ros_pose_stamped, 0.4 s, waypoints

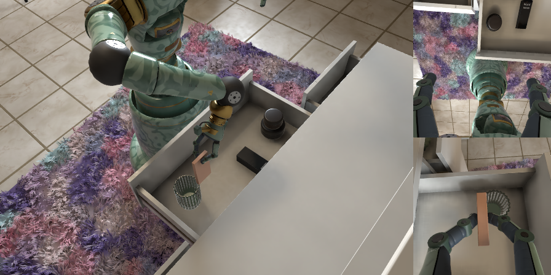R 439 -264 191, 1 -64 -77, -100 0 0, 4, tips 0 -7 96, 0 8 97. L 389 72 425, 0 1 -100, 0 -100 -1, 83, tips 0 50 96, 0 -49 97. Camera 799 -565 916, -44 39 -81, 74 67 -8
right_pose: {position: {x: 0.4387, y: -0.2642, z: 0.1908}, orientation: {x: 0.666, y: -0.664, z: 0.242, w: 0.239}}
right_gripper: {position: 0.0044}
right_thumb: {thumb_x: 0.0000, thumb_y: -0.0075, thumb_z: 0.0961}
right_index: {index_x: 0.0000, index_y: 0.0079, index_z: 0.0966}
left_pose: {position: {x: 0.3887, y: 0.0721, z: 0.4253}, orientation: {x: -1.000, y: -0.001, z: -0.002, w: 0.005}}
left_gripper: {position: 0.0832}
left_thumb: {thumb_x: 0.0000, thumb_y: 0.0497, thumb_z: 0.0964}
left_index: {index_x: 0.0000, index_y: -0.0493, index_z: 0.0967}

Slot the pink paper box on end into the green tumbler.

right_pose: {position: {x: 0.4236, y: -0.2905, z: 0.1886}, orientation: {x: 0.668, y: -0.658, z: 0.239, w: 0.251}}
right_gripper: {position: 0.0000}
right_thumb: {thumb_x: 0.0000, thumb_y: 0.0009, thumb_z: 0.0921}
right_index: {index_x: 0.0000, index_y: -0.0048, index_z: 0.0904}
left_pose: {position: {x: 0.3886, y: 0.0722, z: 0.4253}, orientation: {x: -1.000, y: -0.001, z: -0.002, w: 0.005}}
